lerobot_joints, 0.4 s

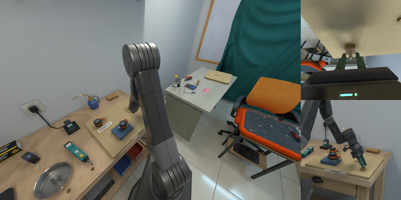R joints -48 39 108 -55 34 115, 481 259 59, 47 -17 -87, 35 94 0, 30. Torso joints 486. Base. Camera -89 31 658, 73 26 -63, 34 -94 0
{"j1.pos": -48.1, "j2.pos": 38.9, "j3.pos": 107.9, "j4.pos": -55.2, "j5.pos": 34.3, "j6.pos": 115.5, "grip.pos": 27, "t1.pos": 486.0, "forward.pos": 0.0, "left.pos": 0.0, "turn_left.pos": 0.0}

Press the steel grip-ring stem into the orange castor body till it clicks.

{"j1.pos": -48.2, "j2.pos": 38.7, "j3.pos": 107.8, "j4.pos": -54.9, "j5.pos": 34.5, "j6.pos": 115.1, "grip.pos": 0, "t1.pos": 486.1, "forward.pos": 0.1, "left.pos": 0.0, "turn_left.pos": 0.0}
